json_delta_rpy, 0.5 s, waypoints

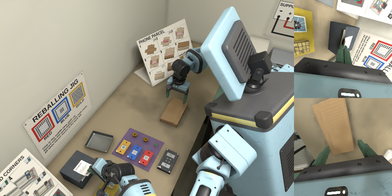R 473 3 82, -2 5 -100, 95 33 0, 90. L 418 592 95, 74 27 -62, 58 21 79, 0. Base. Camera -83 732 1017, 51 -47 -72, -67 -74 0

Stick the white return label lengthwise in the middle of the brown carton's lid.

{"right": {"position": {"x": 0.2, "y": 0.1, "z": -0.1}}, "left": {"position": {"x": 1.3, "y": 0.6, "z": 6.8}}, "base": {"forward": -0.1, "left": -0.1, "turn_left": 0.0}}
